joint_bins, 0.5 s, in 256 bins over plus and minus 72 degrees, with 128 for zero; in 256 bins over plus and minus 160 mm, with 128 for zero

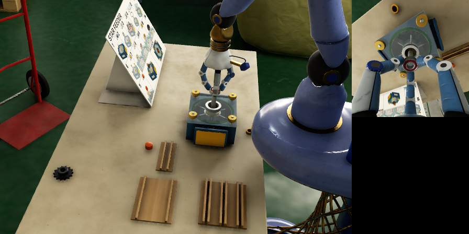R joints -14 12 -24 134 9 35 -61, 372 -43 157, 0 0 -100, 72 69 0, 29, tips 0 -23 146, 20 11 146, -19 11 146. Torso joints 591. Base. Camera 149 1162 980, 22 -76 -61, -95 -31 4

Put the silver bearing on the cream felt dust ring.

128 130 129 128 129 126 127 26 128 128 128 128 128 128 128 128 128 128 128 128 128
